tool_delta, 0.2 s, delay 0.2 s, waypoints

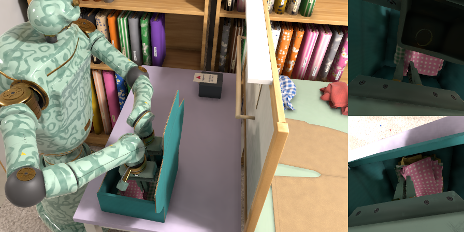R -98 870 618, 14 99 4, -97 13 19, 4. L -81 870 714, 12 99 -10, -97 13 19, 14. Base. Camera 944, 0 66 75, 100 0 0

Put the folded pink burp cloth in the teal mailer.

R500492501510500499529 L500490499509500501520 B500500500
